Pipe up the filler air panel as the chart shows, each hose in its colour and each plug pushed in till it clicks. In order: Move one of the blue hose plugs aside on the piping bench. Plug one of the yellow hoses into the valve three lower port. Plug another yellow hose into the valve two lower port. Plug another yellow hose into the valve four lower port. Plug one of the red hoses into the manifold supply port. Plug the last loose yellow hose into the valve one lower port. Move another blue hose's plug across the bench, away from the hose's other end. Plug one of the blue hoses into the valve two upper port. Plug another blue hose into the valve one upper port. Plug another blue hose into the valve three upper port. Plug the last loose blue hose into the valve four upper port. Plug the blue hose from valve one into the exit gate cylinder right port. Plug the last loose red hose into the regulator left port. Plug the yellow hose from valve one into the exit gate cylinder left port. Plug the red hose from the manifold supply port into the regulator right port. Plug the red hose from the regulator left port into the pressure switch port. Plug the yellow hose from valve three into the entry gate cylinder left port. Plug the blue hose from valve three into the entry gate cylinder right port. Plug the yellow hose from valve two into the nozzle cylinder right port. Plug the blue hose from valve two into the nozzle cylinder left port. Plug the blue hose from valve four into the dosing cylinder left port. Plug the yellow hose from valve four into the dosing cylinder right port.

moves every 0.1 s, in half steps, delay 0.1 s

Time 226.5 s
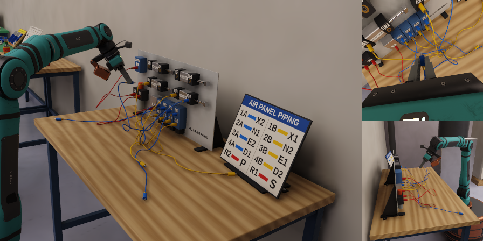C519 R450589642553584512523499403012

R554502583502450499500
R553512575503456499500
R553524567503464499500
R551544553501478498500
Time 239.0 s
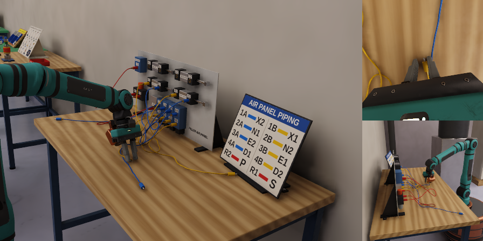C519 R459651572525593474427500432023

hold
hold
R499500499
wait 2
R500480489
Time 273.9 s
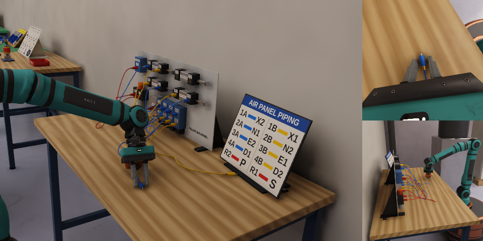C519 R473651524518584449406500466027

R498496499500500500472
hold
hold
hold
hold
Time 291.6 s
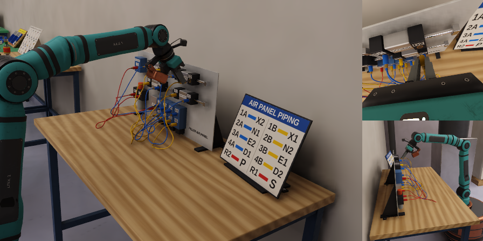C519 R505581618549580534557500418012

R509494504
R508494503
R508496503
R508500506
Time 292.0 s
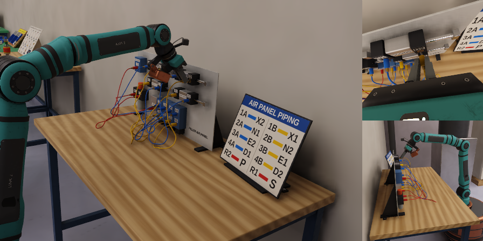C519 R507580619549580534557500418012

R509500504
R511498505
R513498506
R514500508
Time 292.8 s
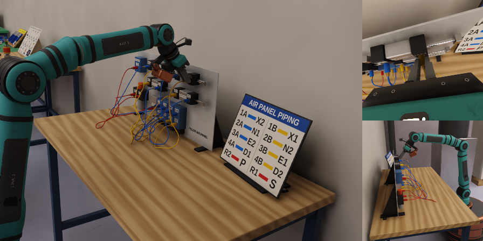C519 R510580621548581534557500418012

R496498495
R495496494
hold
hold
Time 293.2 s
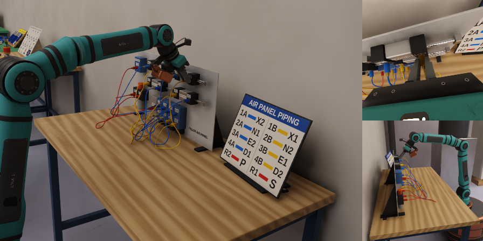C519 R510580621549580535557500418012

hold
R496496495500500500515
hold
hold
hold
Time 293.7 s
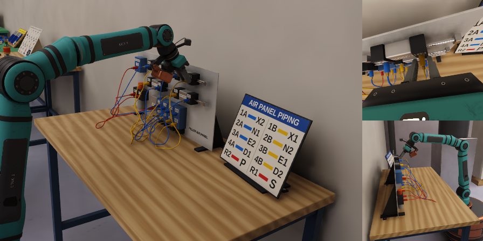C519 R509580621549580535557500418027

R493490493
R485478487
R468460475
R448448463
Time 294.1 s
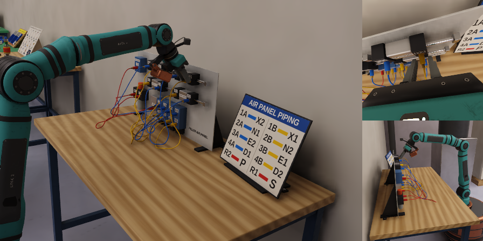C519 R509580620549580535557500418027

R429444448500500500522
R413444436
R408450433
R413458436
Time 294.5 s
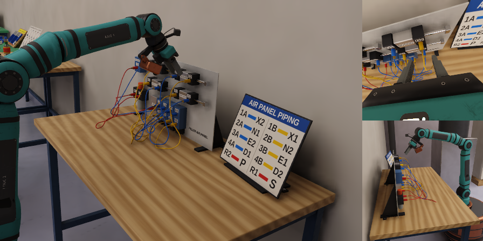C519 R497569612549580535557500418049

R427468447
R445478459
R464486475
hold
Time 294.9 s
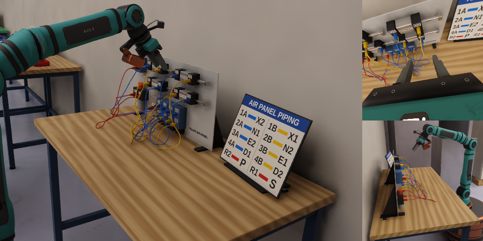C519 R483563602549580535557500418049

hold
hold
hold
hold
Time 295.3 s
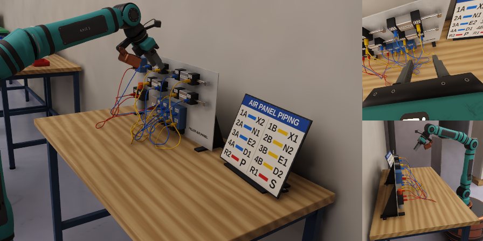C519 R481563600549580535557500418049

hold
hold
hold
hold
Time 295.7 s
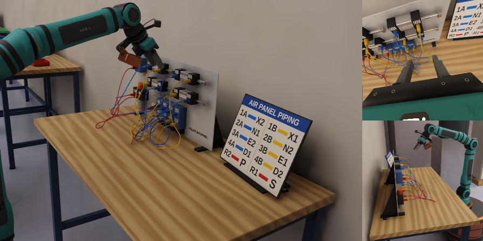C519 R481563600549580535557500418049

hold
hold
hold
hold
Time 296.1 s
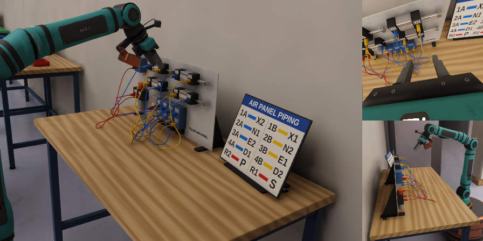C519 R481563600549580535557500418049

done
